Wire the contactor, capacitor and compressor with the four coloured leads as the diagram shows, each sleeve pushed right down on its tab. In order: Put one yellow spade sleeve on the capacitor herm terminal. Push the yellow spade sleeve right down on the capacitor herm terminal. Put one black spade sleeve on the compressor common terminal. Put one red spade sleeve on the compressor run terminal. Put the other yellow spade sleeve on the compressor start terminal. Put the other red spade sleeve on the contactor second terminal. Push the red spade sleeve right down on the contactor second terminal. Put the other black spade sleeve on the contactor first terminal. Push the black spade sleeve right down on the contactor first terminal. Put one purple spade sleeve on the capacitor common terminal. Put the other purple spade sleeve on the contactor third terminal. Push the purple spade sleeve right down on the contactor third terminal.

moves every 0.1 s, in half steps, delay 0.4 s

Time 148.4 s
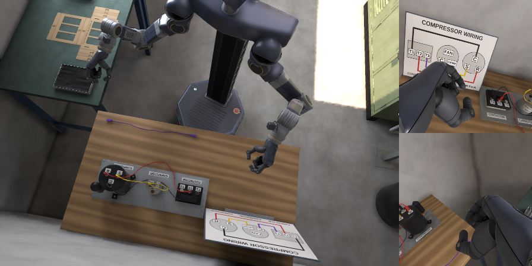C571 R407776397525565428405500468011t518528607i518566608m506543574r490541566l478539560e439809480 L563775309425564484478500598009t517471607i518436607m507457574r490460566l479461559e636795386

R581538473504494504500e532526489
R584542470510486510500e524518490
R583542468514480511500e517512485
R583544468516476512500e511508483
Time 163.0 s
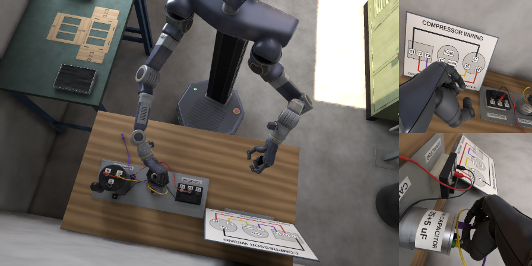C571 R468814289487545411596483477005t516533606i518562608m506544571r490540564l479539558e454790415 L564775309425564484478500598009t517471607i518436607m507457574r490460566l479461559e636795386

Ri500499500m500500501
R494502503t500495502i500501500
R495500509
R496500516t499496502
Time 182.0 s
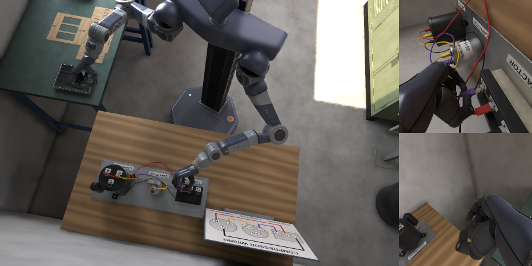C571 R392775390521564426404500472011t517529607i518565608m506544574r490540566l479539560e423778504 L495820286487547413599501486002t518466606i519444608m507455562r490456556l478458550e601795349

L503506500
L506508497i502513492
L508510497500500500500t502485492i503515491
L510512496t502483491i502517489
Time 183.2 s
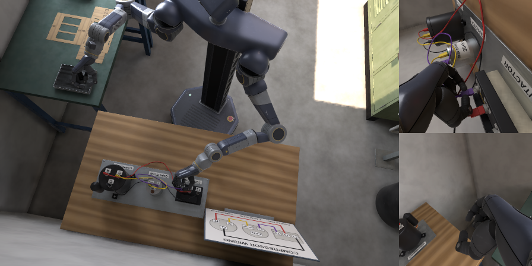C571 R391775390521564426404500472011t517529607i518565608m506544574r490540566l479539560e423778504 L495821285486547413599502485001t516465606i519443609m507455562r490456556l478458550e601797350

L513530490503500514500
L513534490505500513500
L511536488504498510500
L510532490t509476483
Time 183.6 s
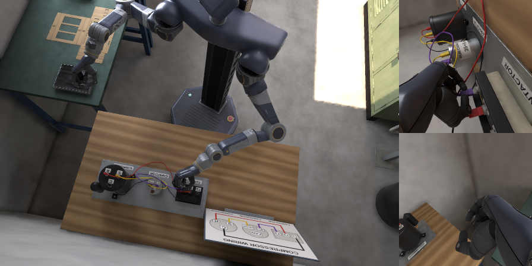C571 R392775391521564426404500472011t517529607i518565608m506544574r490540566l479539560e423777504 L495822286483545413599509486000t514463605i518441610m507455562r490456556l478458550e602800354

hold
L507530490504500498500
hold
hold
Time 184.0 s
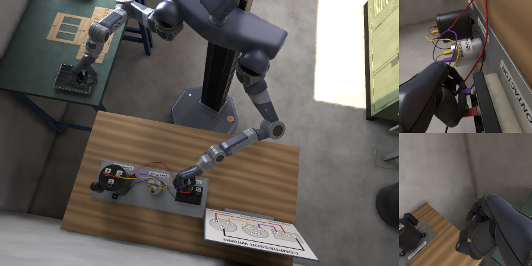C571 R392775391521564426404500472011t517529607i518565608m506544574r490540566l479539560e423777504 L496823285479544413597518486000t512460603i518439610m507455562r490456556l478458550e602804358

L505532489
L507536487
L507538487
L507540487t511479486
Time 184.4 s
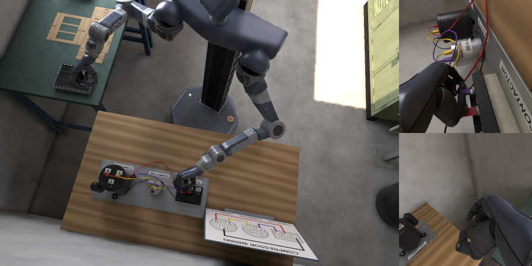C571 R392775391521564426404500472011t517529607i518565608m506544574r490540566l479539560e423778504 L496823285479545413597518485000t511459602i518439610m507455562r490456556l478458550e602804357

hold
hold
L506522494501498499500t511479486i508531476r500501500
L503506500500500500500t510485492i506526482m500501503r500502502l500501501
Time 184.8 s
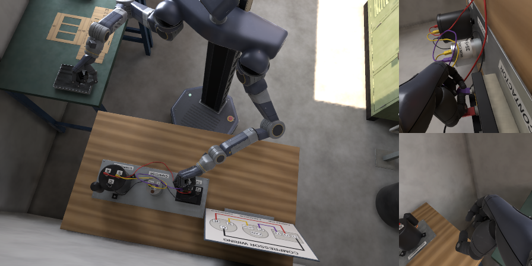C571 R392775391521564426404500472011t517529607i518565608m506544574r490540566l479539560e423777504 L496824285478544413597519485000t510459602i518439610m507455562r490456556l478458550e602804358

L503504500t507498500i503512492m500502507r500501503l501503504
L503504500t505508504i500500497m500499508r500502508l501503509
Lt506509504i500497497m499500509r500501506
Lt506509503i499497498
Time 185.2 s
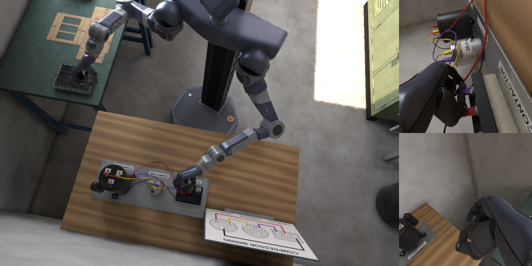C571 R392775390521564426404500472011t517529607i518565608m506544574r490540566l479539560e423778504 L496824286478544413597519485000t511460603i518439610m507455563r490457556l478458551e603805359

Lt505507501m500500502r500500503
Lm500500501
Li500500501
L503500497500498500500t500503501i500501501r500501501
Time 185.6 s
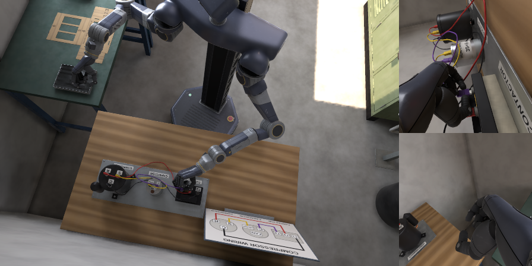C571 R391775390521564426404500472011t517529607i518565608m506544574r490540566l479539560e423778504 L496824286478544413597519485005t517467606i518437607m506456574r490459564l479461559e603805359

L500494497500492494500t499502501
L498486496498486487500
L498480496498484484500t498501501
L500478497498484484500t498500501e469502484
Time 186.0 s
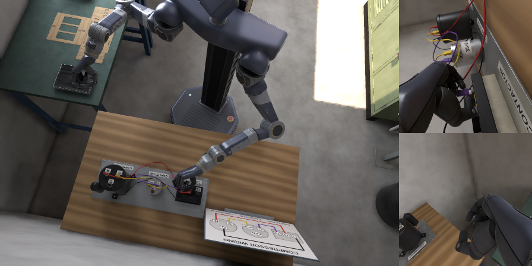C571 R392775390521564426404500472011t517529607i518565608m506544574r490540566l479539560e423777504 L496824286479544413597519486008t520470606i518437608m506456574r490459566l479461560e602805359

L501478499498482484500t498499500e471498481
L504480498498482484500t498498500e471500484
L504488501t499498499e481500491
hold
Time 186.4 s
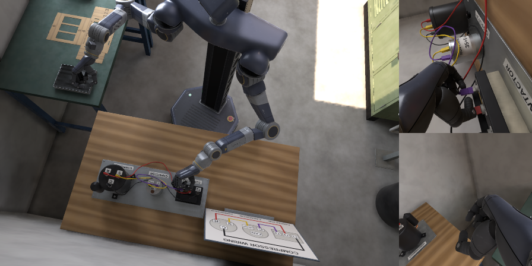C571 R392775390521564426404500472011t517529607i518565608m506544574r490540566l479539560e423777504 L496821285494545411600508497009t519472607i518437608m506456574r490460566l479461560e596808358

L501500501500500500500
hold
Lt500496500i500505500
L501498499
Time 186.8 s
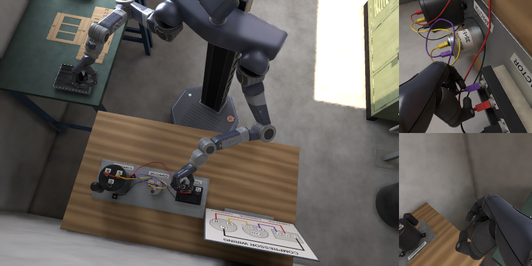C571 R392775390521564426404500472011t517529607i518565608m506544574r490540566l479539560e423777504 L497818284504544410600501505007t517469607i518437608m506456574r490460566l479461560e593808356

L500498497499500499500t500496500i501506500
Li501506500
Lt500498500i501506499
Lt500498500i501506499
Lt500498500i500506499
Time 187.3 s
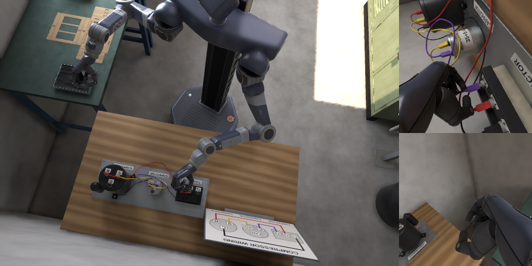C571 R392775390521564426404500472011t517529607i518565608m506544574r490540566l479539560e423777504 L496818284505544410600500505002t517466607i518441609m506456574r490460566l479461560e592807355

L503502500t500497500i500505499
Lt500496499i501506498
L503504500t500495499
L501508501t500494499
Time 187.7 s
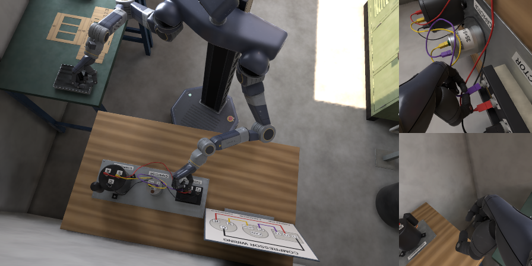C571 R392775390521564426404500472011t517529607i518565608m506544574r490540566l479539560e423777504 L496817284505544410600500505000t517464607i519446609m506456574r490460566l479461560e592807355

L504514501t501495497i501506496
L506522500t503484489i504516488m500500497r500500498l500499498
L506528500t504475480i506524479r500500497l501500497
L506536500t505473478i507525477m500500497r500500497l501500497
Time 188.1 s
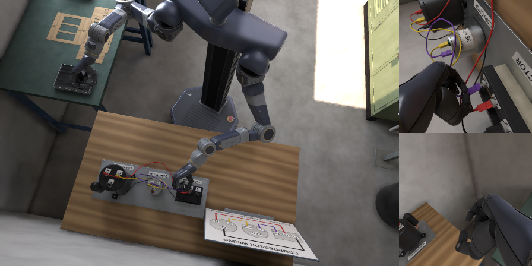C571 R392775390521564426404500472011t517529607i518565608m506544574r490540566l479539560e423777504 L496817284504543410600500505000t517462608i519448609m506456574r490460566l479461560e592807355

L508542497i506524479m500500497r500500497l501500497
L511548497m500500497r500500497
Lm500500497r500500497l500500498
L513544495m500500497r500500497l500500498
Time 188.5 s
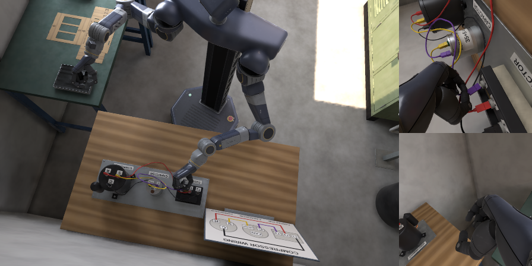C571 R392775391521564426404500472011t517529607i518565608m506544574r490540566l479539560e423777504 L496818284503542409600501504000t518459605i520450606m506456571r490460564l479461557e592809356

Lm500500497l500500498
Lt505478480m500500497r500499497l500499498
L513540495m500500497l500499498
L511534497
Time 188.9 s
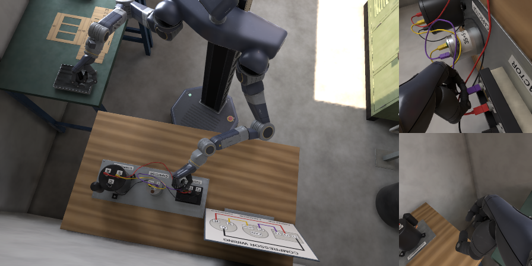C571 R391775391521564426404500472011t517529607i518565608m506544574r490540566l479539560e423777504 L496819284503542409600502504000t517456605i519447606m506456568r491460560l479461554e592809357

L511526497503498497500m500499498r499499499l500499499
L508520497
L507512498500500497500r499499499l500499499
L504504501499500499500r500498499
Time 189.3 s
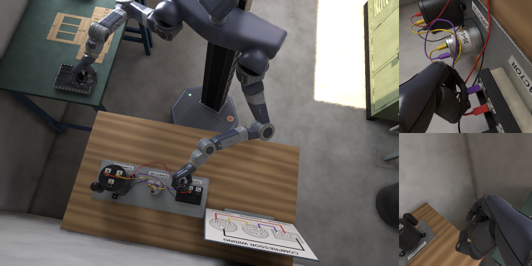C571 R391775391521564426404500472011t517529607i518565608m506544574r490540566l479539560e423777504 L496819284503543410600502504000t517456605i519447606m506456564r491459557l479460552e592809357

L504498501
L503496503
hold
L503498503499502501500t505477479
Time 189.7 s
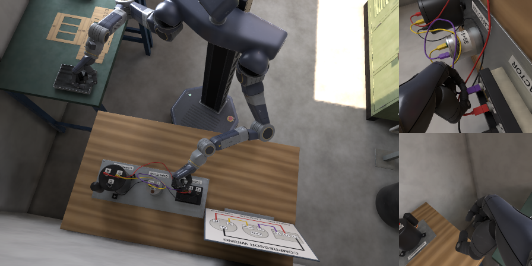C571 R392775390521564426404500472011t517529607i518565608m506544574r490540566l479539560e423777504 L496819284503543410600502504000t517456605i519447606m506455563r490458556l478458551e592809357

Lt505478481
Lt504482485i505523483m500499499r500499499l500499499
Lt504484487i505521485m500500498r500499498
Lt503489492i503515490m500500501r500500501l500500501
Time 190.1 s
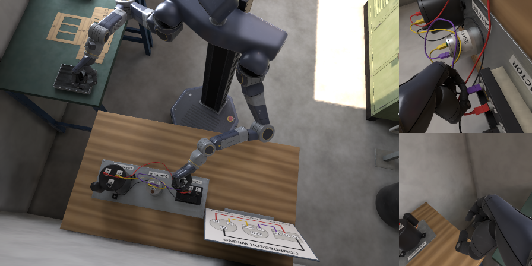C571 R392775390521564426404500472011t517529607i518565608m506544574r490540566l479539560e423777504 L496819284503542409600502504000t517456605i519448607m506455563r490457556l478458551e592809357

Lt501500498i500501497m500501504r500504504l501503503
Lt501510502i499489500m500501508r500504507l502504506
Lt501512502i499487501m500501510r500502506l501502505
Lt501513503i498487501r500500504l500501504
Lt500507501i499494501m500500505r500500502
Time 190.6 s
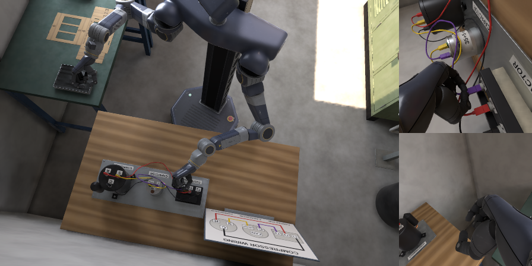C571 R392775390521564426404500472011t517529607i518565608m506544574r490540566l479539560e423777504 L495819284503542409600502504000t517458605i519449607m506455562r490457556l478458551e592809357

Lt500501500i500499500r500500502l500500502
Lt500498499i500502500r500500502
Lr500500502l500500502
Lr500500502
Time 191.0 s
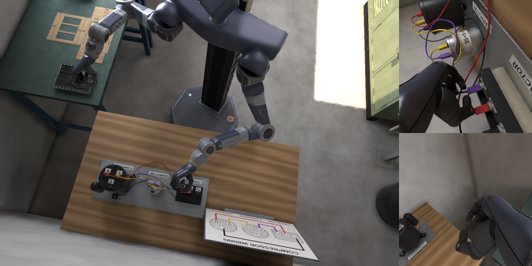C571 R392775390521564426404500472011t517529607i518565608m506544574r490540566l479539560e423777504 L496819284503542409600502504009t518470607i518436608m506456573r490460563l479461557e592809357

Ll500500501
hold
hold
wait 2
L501500499
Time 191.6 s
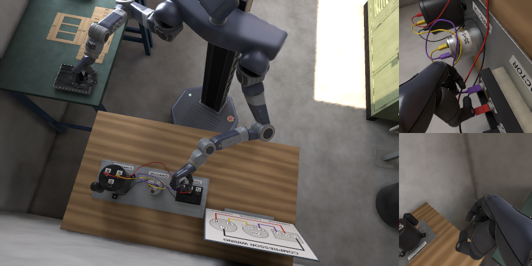C571 R392775390521564426404500472011t517529607i518565608m506544574r490540566l479539560e423777504 L496819284503542409600502504007t518469606i518437608m506456574r490460566l478461559e592809357

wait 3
L503498508t500502500i500499500
L502498516
L499498527
L499496538503502500500
L494494550
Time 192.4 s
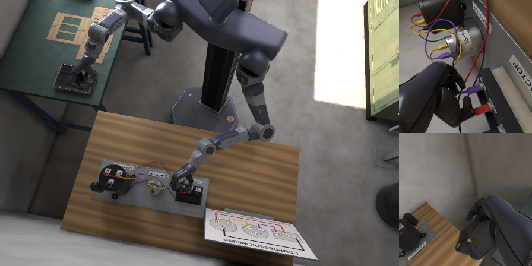C571 R392775390521564426404500472011t517529607i518565608m506544574r490540566l479539560e423777504 L495819284503542409600502504007t518469606i518437608m506456574r490460566l478461559e592809357

L486492555504500501500
L476490549511496508500
L471488536520490517500e464508494
L470486529526486519500
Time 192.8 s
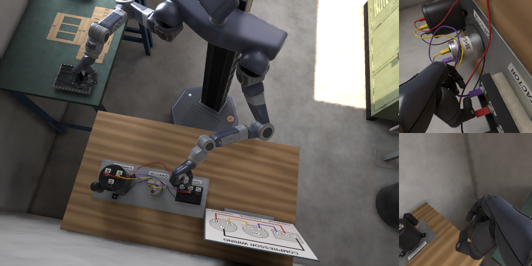C571 R392775390521564426404500472011t517529607i518565608m506544574r490540566l479539560e423777504 L495818291502543410600502503009t518471606i518436608m506456574r490460566l478461559e592812360

L467486526527484521500
L467486526527484521500
L468486525526484519500
L467484523524482518500
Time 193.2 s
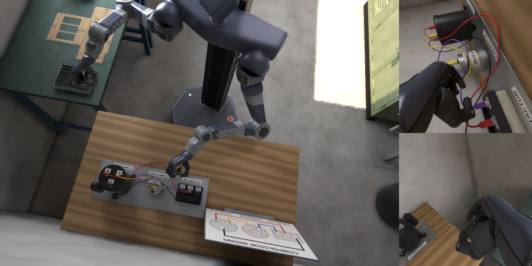C571 R392775390521564426404500472011t517529607i518565608m506544574r490540566l479539560e423777504 L489817301502553415599509508010t518471606i518436608m506456574r490460566l478461559e585814360

L465486525524480518500
L465486525524480518500
L467486523524480518500
L465486522522478518500
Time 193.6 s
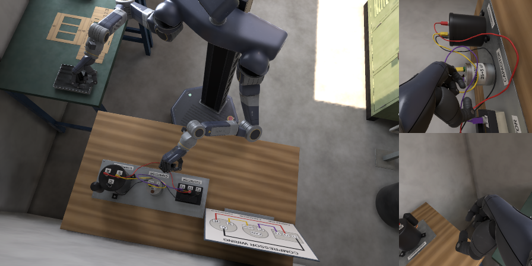C571 R392775390521564426404500472011t517529607i518565608m506544574r490540566l479539560e423777504 L482814307503570429595520524010t518471606i518436608m506456574r490460566l478461559e574814358

L465488522522478518500
L467488523522476518500e450482488
L467488523522476518500
L465488522520476517500
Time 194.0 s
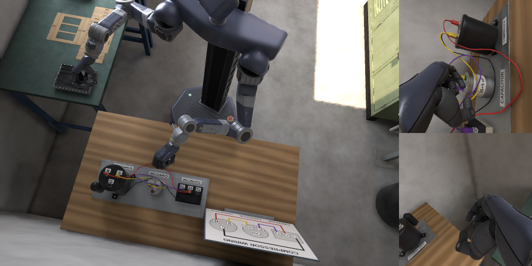C571 R391775390521564426404500472011t517529607i518565608m506544574r490540566l479539560e423777504 L473812313503583444587526543010t518471606i518436608m506456574r490460566l478461559e562812355

L468488522520474517500
L468488522519472515500
L468490522517474517500
L467488523517474517500
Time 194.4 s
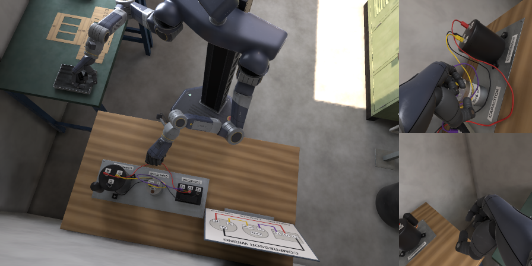C571 R391775390521564426404500472011t517529607i518565608m506544574r490540566l479539560e423777504 L465810318500591459573528562010t518471606i518436608m506456574r490460566l478461559e551809354

L468490522517472517500
L468490522516472518500
L468490522513472518500
L468490522513470518500
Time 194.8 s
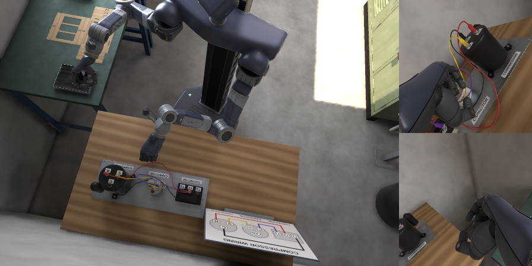C571 R391775390521564426404500472011t517529607i518565608m506544574r490540566l479539560e423777504 L457808324496596473555525579010t518471606i518436608m506456574r490460566l478461559e540806355

L469492523513470518500
L469492523513472518500
L471492522510472518500
L471492522510470518500
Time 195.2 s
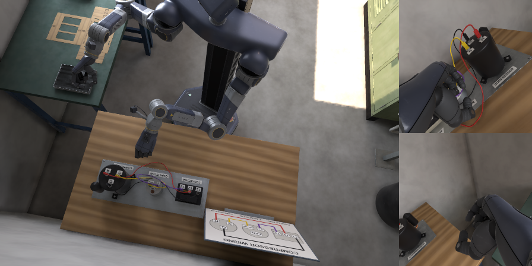C571 R391775390521564426404500472011t517529607i518565608m506544574r490540566l479539560e423777504 L449806329488598483533520592010t518471606i518436608m506456574r490460566l478461559e530803359

L472494523510470518500
L472494523509470520500
L472496523508470521500e471484519
L472496523506472522500
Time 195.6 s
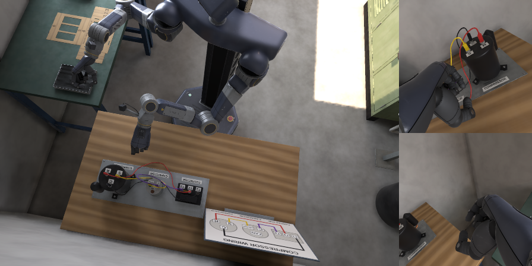C571 R391775390521564426404500472011t517529607i518565608m506544574r490540566l479539560e423777504 L441805334478597488509514599010t518471606i518436608m506456574r490460566l478461559e522799364

L472498523506472522500
L472500523505474518500
L475502523503480514500
L485506519502488510500
